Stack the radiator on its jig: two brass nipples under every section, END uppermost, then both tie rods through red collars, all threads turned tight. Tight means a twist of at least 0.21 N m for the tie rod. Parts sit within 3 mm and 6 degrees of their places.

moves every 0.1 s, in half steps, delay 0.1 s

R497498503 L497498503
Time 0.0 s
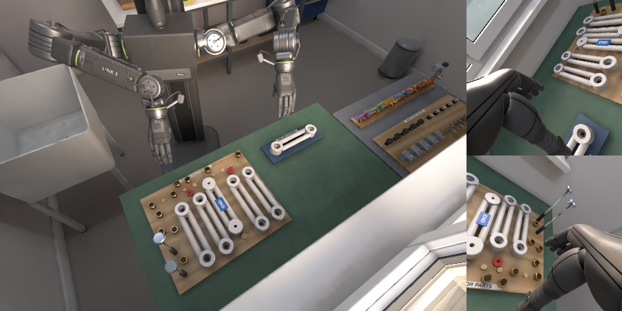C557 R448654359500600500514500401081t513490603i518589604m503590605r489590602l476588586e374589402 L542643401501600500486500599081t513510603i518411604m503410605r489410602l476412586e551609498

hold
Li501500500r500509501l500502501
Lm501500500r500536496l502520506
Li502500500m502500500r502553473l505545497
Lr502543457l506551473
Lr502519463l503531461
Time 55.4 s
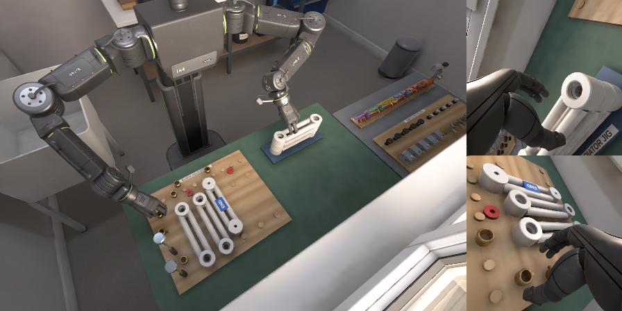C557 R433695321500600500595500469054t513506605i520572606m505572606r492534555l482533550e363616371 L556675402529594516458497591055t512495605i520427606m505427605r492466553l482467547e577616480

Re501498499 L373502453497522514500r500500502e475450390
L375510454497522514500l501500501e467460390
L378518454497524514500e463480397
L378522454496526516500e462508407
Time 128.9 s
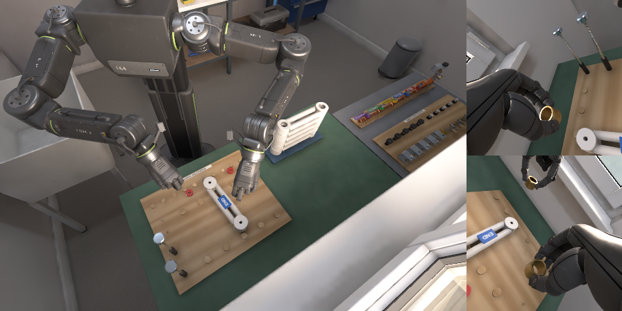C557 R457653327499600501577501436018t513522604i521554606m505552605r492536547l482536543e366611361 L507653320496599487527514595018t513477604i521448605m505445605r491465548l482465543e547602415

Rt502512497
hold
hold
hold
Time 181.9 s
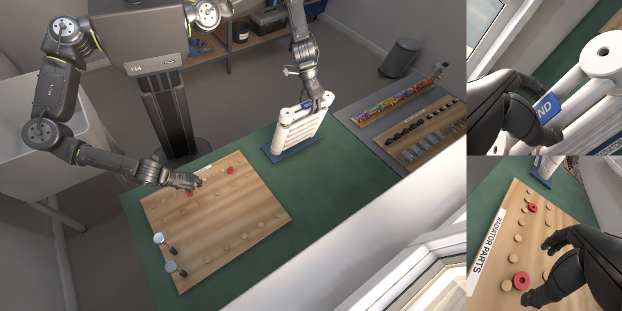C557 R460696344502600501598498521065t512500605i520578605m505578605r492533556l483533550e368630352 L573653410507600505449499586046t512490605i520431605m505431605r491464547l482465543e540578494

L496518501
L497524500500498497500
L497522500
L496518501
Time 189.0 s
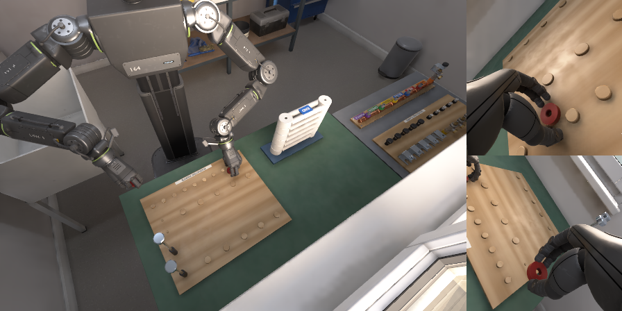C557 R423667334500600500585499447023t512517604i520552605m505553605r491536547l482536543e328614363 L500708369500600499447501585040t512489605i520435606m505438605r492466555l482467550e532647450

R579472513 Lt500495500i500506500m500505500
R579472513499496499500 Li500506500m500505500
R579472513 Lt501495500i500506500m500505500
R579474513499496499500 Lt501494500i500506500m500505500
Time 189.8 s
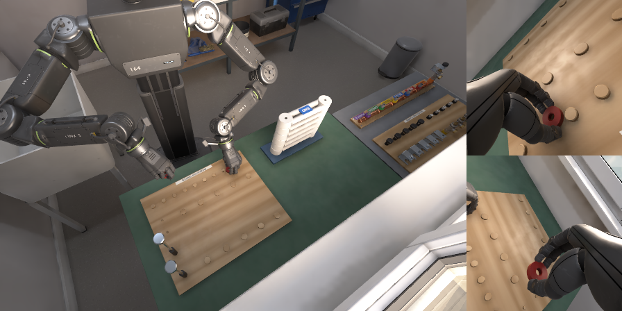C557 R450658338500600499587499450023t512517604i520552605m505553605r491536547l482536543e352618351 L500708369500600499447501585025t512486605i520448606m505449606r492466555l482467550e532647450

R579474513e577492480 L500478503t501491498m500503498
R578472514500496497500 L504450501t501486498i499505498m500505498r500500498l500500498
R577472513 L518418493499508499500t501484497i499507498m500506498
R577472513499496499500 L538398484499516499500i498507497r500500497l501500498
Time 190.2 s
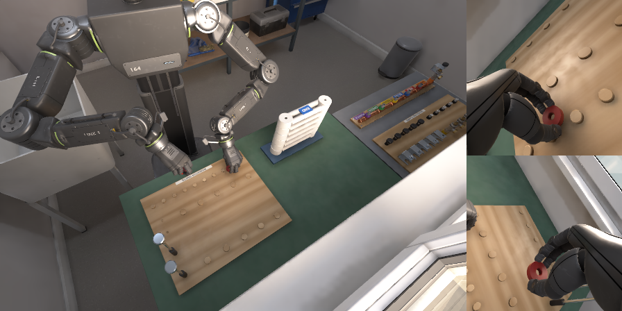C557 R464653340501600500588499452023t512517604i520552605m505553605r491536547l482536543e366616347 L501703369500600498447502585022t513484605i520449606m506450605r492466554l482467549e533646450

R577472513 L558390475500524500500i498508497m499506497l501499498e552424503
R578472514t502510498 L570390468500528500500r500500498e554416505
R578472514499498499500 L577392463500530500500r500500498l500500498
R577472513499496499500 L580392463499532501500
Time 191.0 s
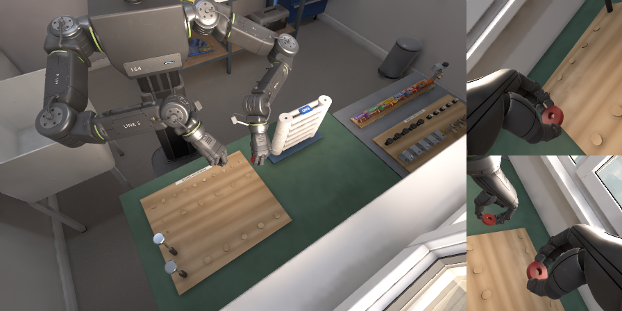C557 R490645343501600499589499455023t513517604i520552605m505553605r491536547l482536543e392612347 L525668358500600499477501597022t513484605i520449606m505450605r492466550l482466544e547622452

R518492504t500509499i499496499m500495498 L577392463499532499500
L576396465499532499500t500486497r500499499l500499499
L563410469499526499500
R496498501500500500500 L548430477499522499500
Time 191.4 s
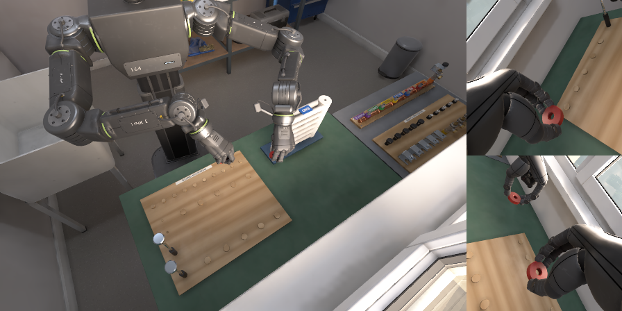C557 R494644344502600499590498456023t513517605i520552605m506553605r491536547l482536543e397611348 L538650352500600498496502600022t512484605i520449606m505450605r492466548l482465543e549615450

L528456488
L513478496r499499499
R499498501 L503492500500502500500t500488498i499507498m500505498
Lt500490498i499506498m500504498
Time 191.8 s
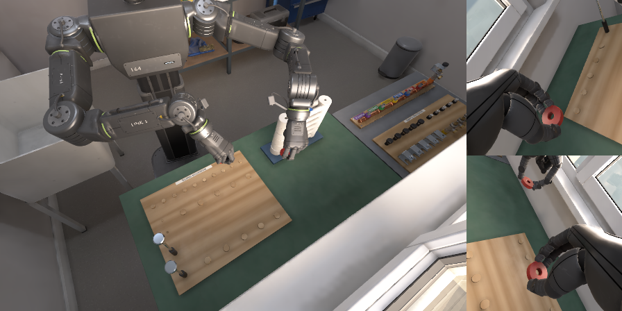C557 R494644344502600499590498456023t513517605i520552605m506553605r491536547l482536543e397611348 L543643349500600498504502600022t512484605i520449606m505450605r491465547l482465543e550612447

Lr500499500
hold
Lm500504499
R496498501 L496498501
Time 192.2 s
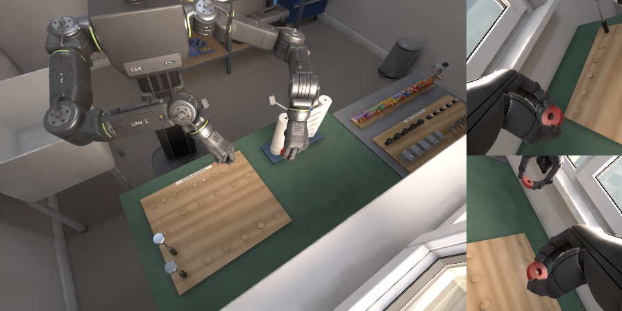C557 R494643344502600499590498456023t513517605i520552605m506553605r491536547l482536543e397611348 L543643349500600498504502600022t511484604i520449605m505450605r491464547l482465543e550612447

R493498502 L494500500
hold
R494498500
L496498501
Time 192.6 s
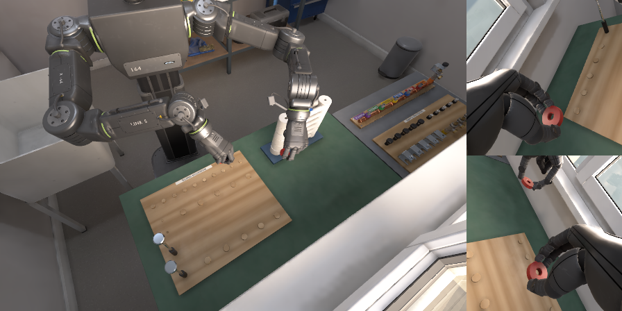C557 R494643344502600499590498456023t513517605i520552605m506553605r491536547l482536543e397611348 L543644349500600498504502600022t511484604i520449605m505449605r491464547l482465543e550613447

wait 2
B500501504
B500505515
B500511531
B499517546
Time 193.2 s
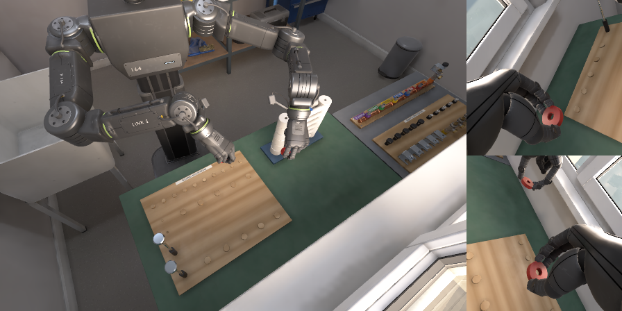C557 R496643345502600499590498457023t513517605i520552605m506553605r491536547l482536543e399611348 L545643351500600498502502600022t511484604i520449605m505449605r491464547l482465543e550613449

B499522558
B498524566
B498525570
B498525570
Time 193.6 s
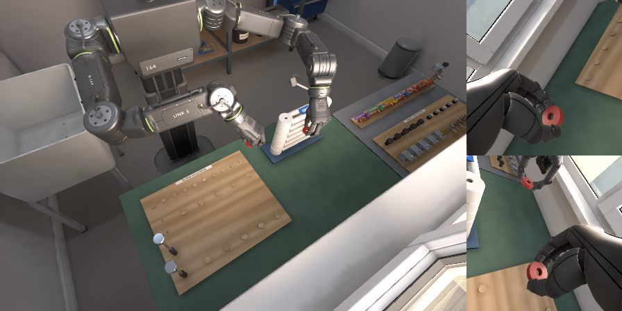C557 R521643363502600500596498472023t513517605i520552605m506553605r491536547l482536543e425611350 L569644377500600498486502599022t511484604i520449605m505449605r491464547l482465543e557612474

B499524565
R493500499500500500500 B499520556
Lt502489498 B499516544
B499510529
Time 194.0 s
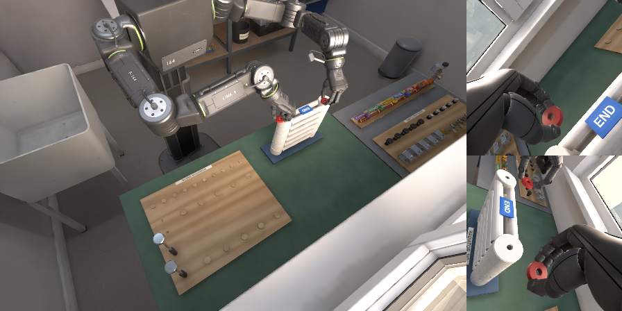C557 R546643389502600500600498491023t513517605i520552605m506553605r491536547l482536543e454611357 L590644412500600498467502594022t511484604i520449605m505449605r491464547l482465543e560613505

B500505513
hold
R496498496
hold
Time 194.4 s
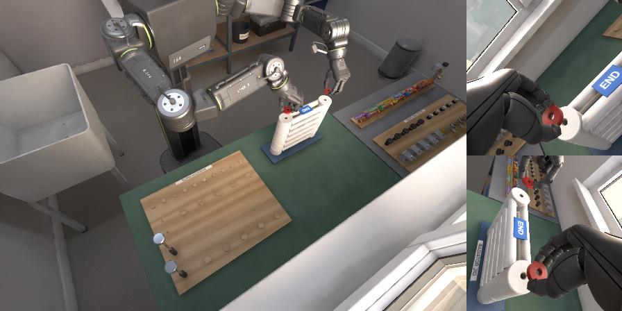C557 R552643397502600500600498497023t513517605i520552605m506553605r491536547l482536543e462611360 L594643422500600498462502593022t512484604i520449605m505450605r491464547l482465543e560613513

hold
hold
hold
hold
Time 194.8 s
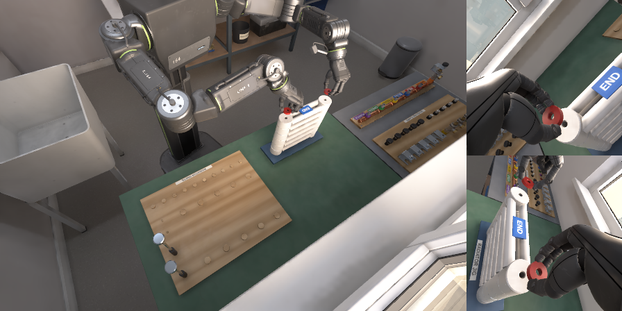C557 R552644396502600500600498497023t513517605i520552605m506553605r491536547l482536543e462611360 L595644422500600498462502593022t512484604i520449605m505450605r491464547l482465543e560613513

hold
R500514503 L499512499
R504528507 L503528500
R506540506 L504540501
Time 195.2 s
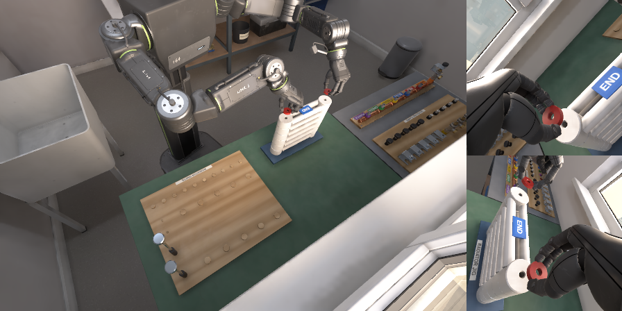C557 R552644396502600500600498497023t513517605i520552605m506553605r491536547l482536543e462611360 L595644422500600498462502593022t512484604i520449605m505450605r491464547l482465543e560613513

R503540503 L501540501
R499534501 L499532499t500490498
R497526500 L496524499
R496514499 L496514499
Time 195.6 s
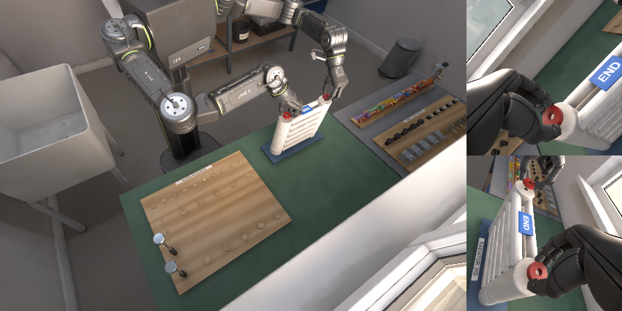C557 R553651397501600500600499497023t513517605i520552605m506553605r491536547l482536543e462615362 L596651422500600498462502593022t512484604i520449605m505450605r491464547l482465543e559615513

hold
hold
hold
hold
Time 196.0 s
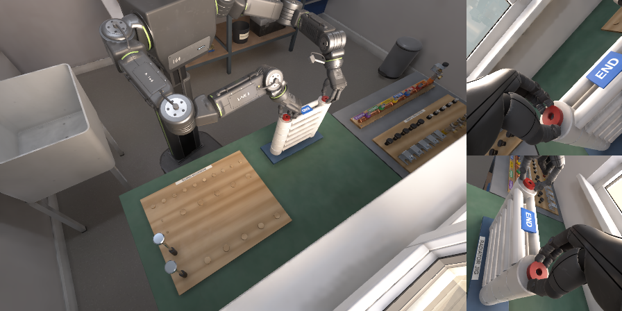C557 R553653397502600500600498497023t513517605i520552605m506553605r491536547l482536543e462616362 L595653421500600498462502593022t512484604i520449605m505450605r491464547l482465543e559616513

L496498501
Rt500505499i500498499m500497499 Lt500495499i500503499m500502499
Rt499500500i500499500m500499500 Lt501500500i500501500m500501500
R497496500t500499500i500501500m500501500 L497496500t500501500i500499500m500499500
Rt500499500i500502500m500502500 L497494500t500501500i500498500m500498500
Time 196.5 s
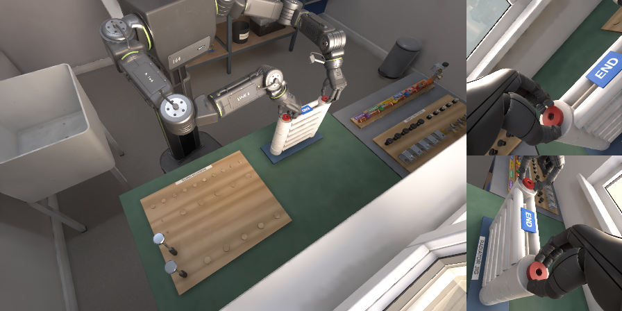C557 R553653397502600500600498497025t512515605i520553605m506553606r491536547l482536543e462616362 L595653422500600498462502593024t512486604i520448606m505449606r491464547l482465543e559616513

R496482499t500498500i500503500m500503500 L497488500t500501500i500497500m500497500
R491458494t500497500i500503500m500503500 L497480500t500502500i500497500m500497500
R474448472500504500500t500493500i500511500m500511500r500498502l500498502 L494468494t500507500i500488500m500488500r500500501l500501503
R449458437500510500500t500490500i500516500m500515500r500499503l500499503 L490456485500498500500t500511500i500483500m500482500r500502505l500501502
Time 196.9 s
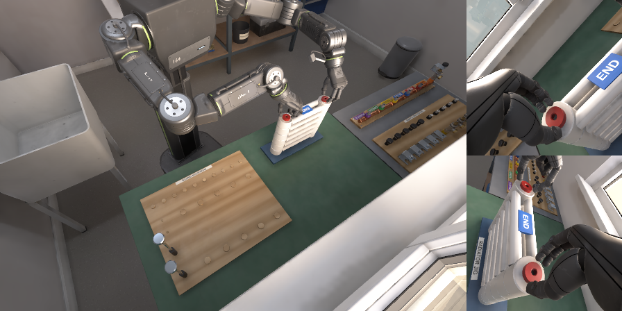C557 R552649396502600500600498497031t512513605i520556605m506557606r491536547l482535543e462615361 L595651422500600498462502593030t512487604i520445606m505446606r491464547l482465543e559615513

R428476405500514500500t500487500i500518500m500518500r500500504l500498504e424488443 L481458468500496500500t501515500i500481500m500480500r500501504l501502505
R416490388500516500500t500492500i500512500r500499503l500500503e406494439 L474470447500494500500t501509500l500501503
R413496383500516500500t500497499m500506499r500500502l500500502e399494444 L468486433500492500500t501503500r500502503l500500503
R413500383501518501500r500500502 L465496427501490499500t500498500r500502503l500500501
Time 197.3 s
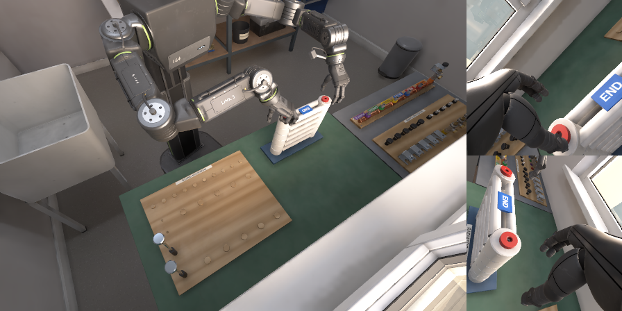C557 R541645381502600500599498489062t512501605i520575606m506576606r492535552l481534547e451613353 L593645416500600498460502592064t513501605i520424606m505425606r491465552l482467547e561614509

R412502384500518503500r500500502l501500501 L465500427501490499500t500497500l500500501
R412500384500518503500 L465500427500490500500r500500501l500500501
R412500384499516501500r500500501 L463498426500492500500r500499501
R412500384500516500500r500500501l500500501 L463500426500492500500l501500501
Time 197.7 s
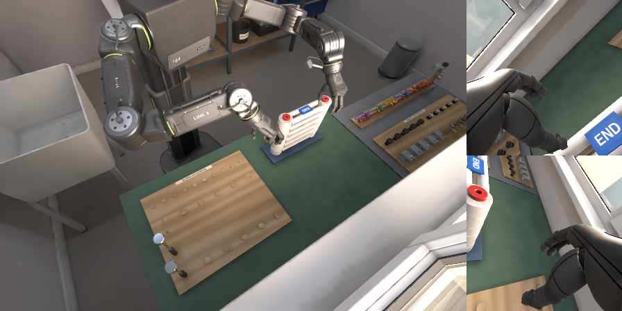C557 R527645361501600500598499478062t512501604i520576606m506577605r492535554l482534548e433612345 L587645403500600499455501589062t513499604i520424606m505424606r492467554l481467549e562616498

R412500384500516500500 L463498426500490500500
R412500384501518501500e409484490 L465498427500490500500
R413500383499518501500r500499501l500499501 L465500427500490500500l500501501e493496424
R413500383499518501500 L465500427500490500500e493484427
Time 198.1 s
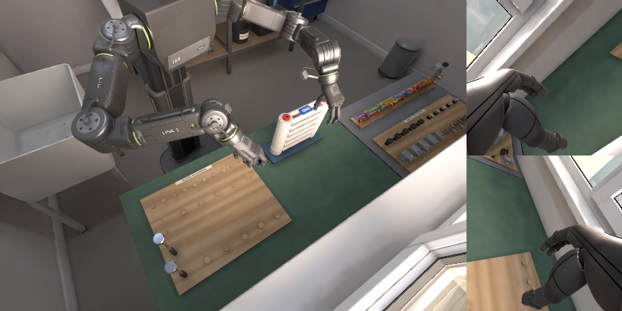C557 R512645341501600500595499469062t512501604i520576606m506577605r492535555l482534549e416611343 L581645390500600499450500586062t513498604i520424606m505424606r492466555l482467550e561618486

R413500386499516501500 L466498426500490500500e492476428
R413498386500516500500 L468498427499492499500
R413500386500518500500 L466498428500492497500
R413500386500518500500 L466500428500490500500
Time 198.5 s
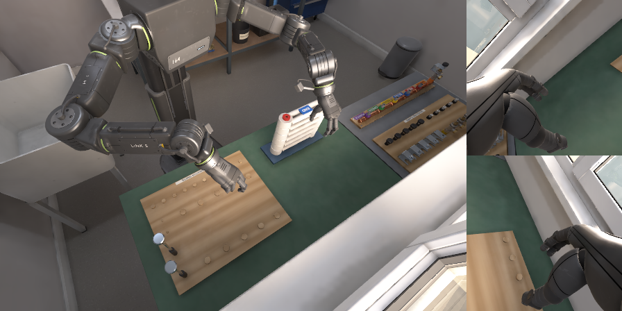C557 R497645321501600500592499460062t512501604i520576606m506577605r492534556l482533550e403608343 L576645377500600500445500584062t513498604i520424606m505424606r492466555l482467550e560615474

R413500386499518501500 L466500428500490500500
R413500386499518501500 L466500428500490500500
R415498387499518501500 L468498430499492499500
R415498387499516501500 L469498434499492499500
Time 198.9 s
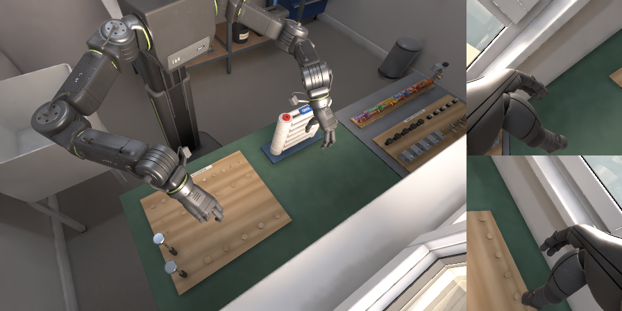C557 R482646301501600500587499451062t512501604i520576606m506577605r492534556l482533550e395607344 L570645364500600500440500580062t513498604i520424606m505424606r492466555l482467550e555614460

R415498387499516501500 L475498445499492499500
R415500387499518501500e514494494 L481498459
R423500398499516501500e520492494 L487498476500496500500
R436498416499514501500
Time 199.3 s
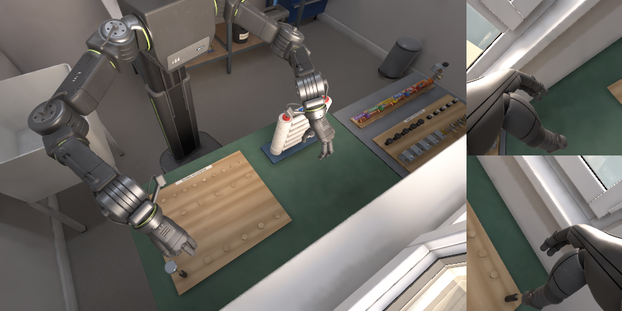C557 R468646281500600501582500442062t512501604i520576606m506577605r492534556l482533550e393607344 L566645355500600500437500578062t513498604i520424606m505424606r492466555l482468550e549612450

R455498443499510501500
R475496471
hold
hold
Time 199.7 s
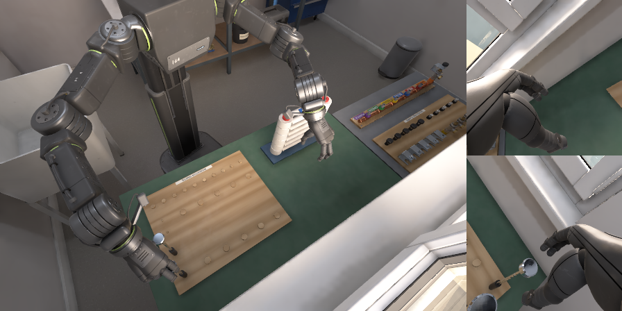C557 R460646271500600501578500438062t512501604i520576606m506577605r492534556l482533550e396606344 L565645354500600500437500577062t513498604i520424606m505424606r492466555l482468550e548612448

R500498503
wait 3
R503496506 L501498504
R504496507 L503498506
hold
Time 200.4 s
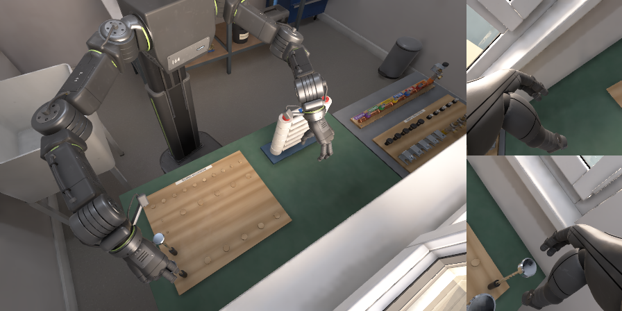C557 R460646271500600500578500438062t512501604i520576606m506577605r492534556l482533550e396606344 L566645354500600500437500577062t513498604i520424606m505424606r492466555l482468550e548612448

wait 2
Rt500502500m500499500
Rt500507500i500496500m500495500
R501500504
R508518497500500497500t500506500i500496500m500495500
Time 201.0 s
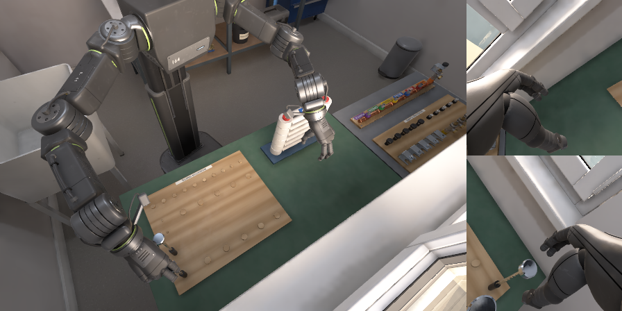C557 R461646271500600500578500438059t512504604i520575606m506575605r492534556l482533550e396606344 L566645354500600500437500577062t513498604i520424606m505424606r492466555l482468550e548612448

R517538491t500505500i500496500m500495500
R514550491t500505500i500496500m500495500
R510550498t500505500i500496500m500495500
R501534501t500504500i500495500m500495500
